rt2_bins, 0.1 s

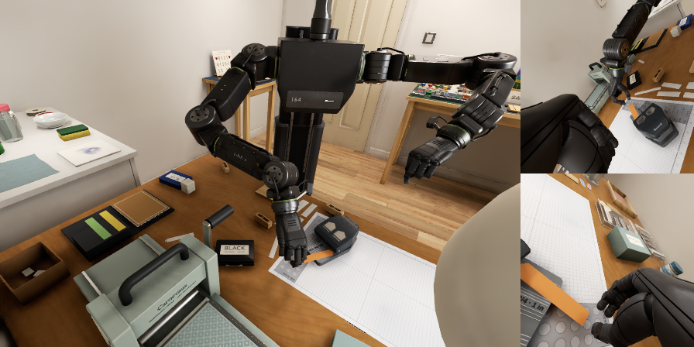R 595 -99 37, 0 0 -100, 96 28 0, 14, tips 13 26 104, 20 53 105, 5 52 105, -8 34 55, -18 33 50. L 496 176 204, 8 -17 -98, -41 89 -19, 0, tips 18 -37 67, 15 -41 105, 5 -37 63, -9 -34 55, -19 -32 50. Base. Camera 999 -198 520, -85 2 -53, 0 100 4

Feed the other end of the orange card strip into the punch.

0 127 131 127 128 128 128 211 128 128 128 128 128 128 128 128 128 128 128 128 128 128 128 128 128 128 128 128 128 255 128 128 128 128 128 128 128 128 128 128 128 128 128 128 128 128 128 128
